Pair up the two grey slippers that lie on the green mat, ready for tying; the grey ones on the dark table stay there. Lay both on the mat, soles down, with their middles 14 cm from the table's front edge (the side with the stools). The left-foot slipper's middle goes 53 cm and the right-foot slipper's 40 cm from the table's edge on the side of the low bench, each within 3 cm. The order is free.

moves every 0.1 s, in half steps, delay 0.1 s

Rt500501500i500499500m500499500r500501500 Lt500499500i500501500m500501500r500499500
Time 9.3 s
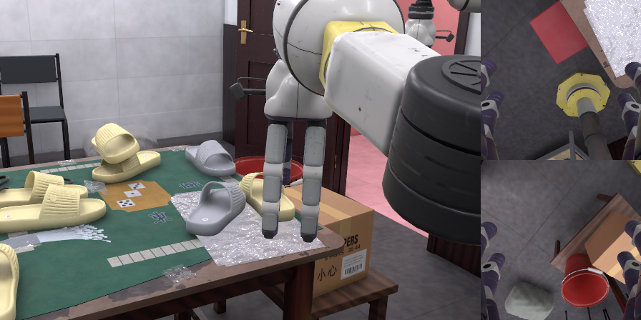C518 R651578714500600500465500406202t529383735i529616735m471616735r471384735e768497699 L525582463500600500516500599202t529617735i529383734m471383734r471617734e546526350

R490500495500502500500t500512500i500488500m500488500r500512500 L495502510500496500500t500488500i500512500m500512500r500488500
R474502486500504500500 L490504525500488500500t500488500i500512500m500512500r500488500
R449506476500506500500t500510499i500490499m500490499r500510499 L479506548500476500500t500490500i500511500m500511500r500489500
R427508467500508500500t500506499i500490499m500490499r500510499 L468508571500464500500t500494500i500511500m500511500r500489500e463498564
R413510459500510500500t500505500i500489500m500489500r500511500 L463510586500458500500t500495500i500511500m500511500r500489500e458474579
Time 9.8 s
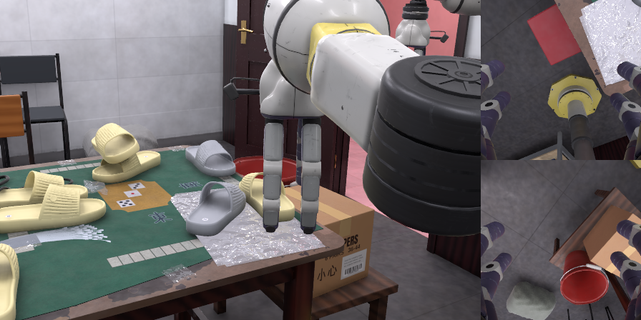C518 R641578709499600500461500408176t529398734i529600735m471600735r471400734e758507704 L521583473501600500499500600177t529602735i529400735m471400735r471600735e541526360

R405510453500510500500t500506500i500488500m500488500r500512500 L460510595501454502500t500495500i500511500m500511500r500489500e459476583
R402510452500510500500t500508500i500488500m500488500r500512500 L458508596501452504500t500493500i500511500m500511500r500489500
R400510453500512500500t500508500i500488500m500488500r500512500 L456510597503452503500t500492500i500511500m500511500r500489500
R397510450501512502500t500508500i500488500m500488500r500512500 L455512599503452503500t500492500i500511500m500511500r500489500
R400510451501510502500t500508500i500488500m500488500r500512500 L457512598504452505500t500492500i500511500m500511500r500489500
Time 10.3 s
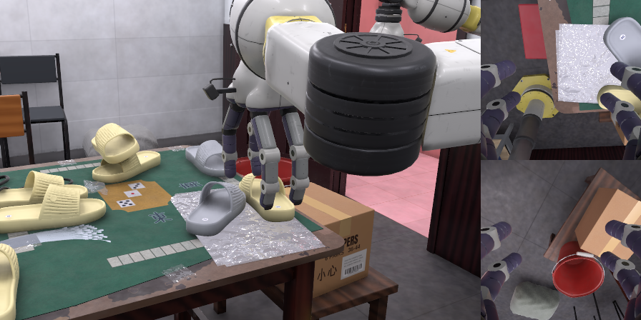C518 R617580698500600500451499413148t529409734i529583734m471583734r471417734e733529709 L511586496502600498458502591150t529592735i529416735m471416735r471584735e532523381

R399508449501510502500t500509500i500495500m500495500r500505500 L457510600505450507500t500491500i500510500m500510500r500490500
R400508451501512502500t500510500i500495500m500495500r500505500e389540487 L457510598505452507500t500491500i500505500m500505500r500495500
R399510449501512504500t500510500e397516486 L455510601504452505500t500490500i500503500m500503500r500497500
R401508450501510504500t500500501i500495500m500495500r500505500e411488489 L457510598502452506500t500491500i500502500
R399508449499510504500t500508500i500483499m500483499r500517499e418466491 L459510598503454508500t500497500i500511500m500511500r500489500
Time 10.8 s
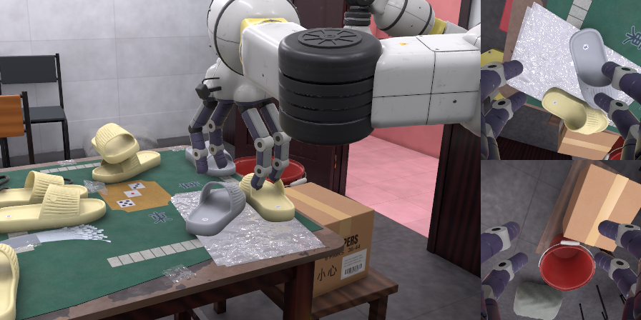C518 R587583684500600500440500420123t529423735i529572734m471572734r471428734e694542707 L498589526504600498418504557123t529575735i529427735m471427735r471573735e527524416

R400508451500512506500t500504500i500501500m500501500r500500501e427454492 L462510588503458509500t500499500i500501500m500501500r500499500
R401508450500512506500t500502499i500502500m500502500r500498500e431446491 L469508568505466509500t500496500i500506500m500506500r500494500
R401504450500512506500t500499500i500508500m500508500r500492500e428462483 L479506548505476507500t500498500i500495500m500496500r500505500
R400504451499512509500t500501500r500496500e423484475 L484502527505486507500
R402508452499510509500t500501500 L493502509r500504500
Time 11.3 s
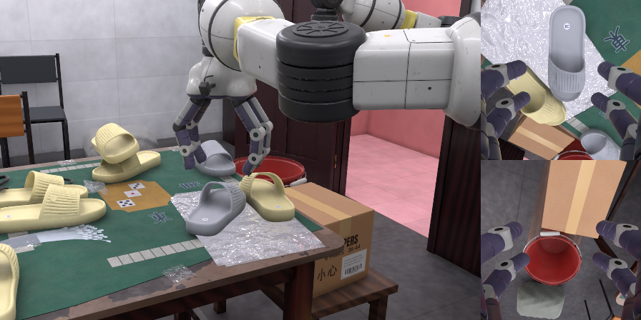C518 R559585671500600500431500427118t529427734i529571734m471571734r471429735e669532701 L491591543502600498405503530117t529572735i529429735m471430735r471571735e528523435

R400510451500510506500 L501500502m500498500
R400508451502512506500
R400508451502512506500
R402508452503512508500 L500500500
R402508452503512508500
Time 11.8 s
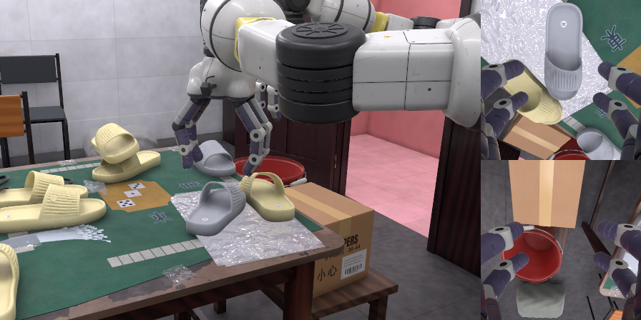C518 R532587658499600499423499436118t529428734i529571734m471571734r471428735e643532687 L491591544500600500405500531119t529572735i529428735m471428735r471572735e528524433

R400510453503512508500e427488443
R400508451502512506500e426488435
R402506452502512506500e426492429
R400508451503512508500e426486424
R398510452505512509500
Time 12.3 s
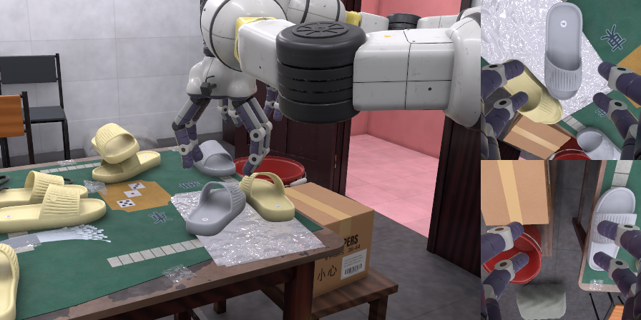C518 R505589645499600499416498445118t529427734i529571734m471571734r471428735e620528666 L491591544500600500405500531119t529572735i529428735m471428735r471572735e528524433

R405508453505512509500
R412506457505510507500
R426504465505508507500
R447504477505506509500
R468502488505504509500
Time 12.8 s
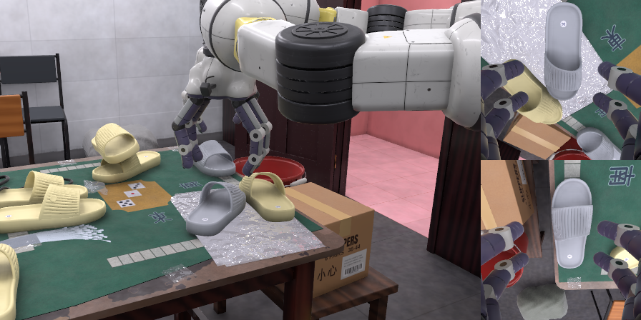C518 R484591634498600500412498453118t529427734i529571734m471571734r471428735e602522641 L491591544500600500405500531119t529572735i529428735m471428735r471572735e528524433

R487502498
hold
hold
hold
R495512498 L497512497
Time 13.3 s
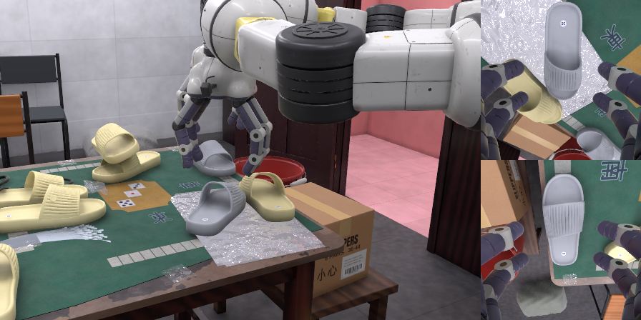C518 R482591634495600502412497454118t529427734i529571734m471571734r471428735e603523642 L491591544500600500405500531119t529572735i529428735m471428735r471572735e528524433

R492528496 L494530494
R492552494 L491552493
R492566496 L492566494
R497568497 L497570497
R499564498 L499568498
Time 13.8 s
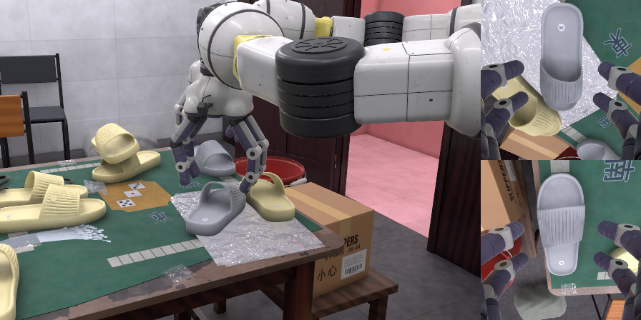C518 R480605633496600501412497453118t529427734i529571734m471571734r471428735e602529638 L489605542501600500405501531119t529572735i529428735m471428735r471572735e528531432

R499554498 L500554500
R500544500 L502544499
R498530501e503508503 L500530500
R500518500 L500518500
hold
